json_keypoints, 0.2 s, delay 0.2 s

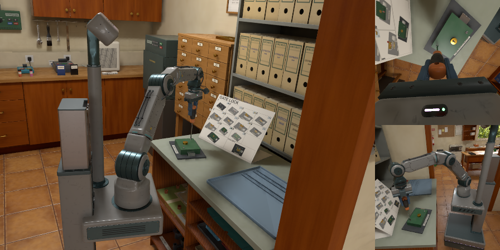R 433 501 206, 0 1 -100, -78 -63 -1, 32. Base. Camera -33 -1118 750, 25 91 -35, 97 -24 7
{"arm": {"points": [432.9, 499.9, 326.1, 453.5, 516.9, 206.3, 413.4, 484.6, 205.9]}, "base": [0.0, 0.0, 0.000]}

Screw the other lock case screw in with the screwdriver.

{"arm": {"points": [435.0, 502.7, 322.9, 455.7, 497.3, 203.0, 415.4, 508.4, 202.8]}, "base": [0.0, 0.1, 0.000]}
